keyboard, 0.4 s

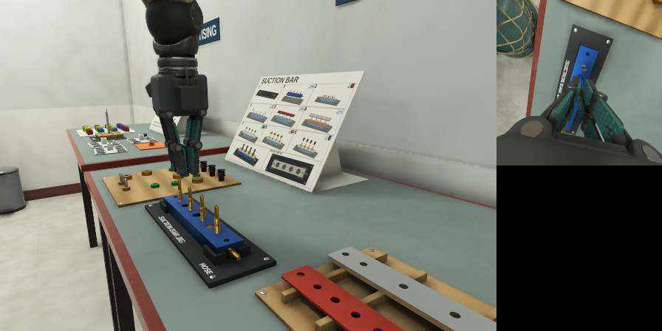R -114 129 555, 0 100 1, 86 0 52, 8. Camera 1019, -1 24 97, 100 2 0

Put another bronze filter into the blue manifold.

> d20 f11 s36 x8
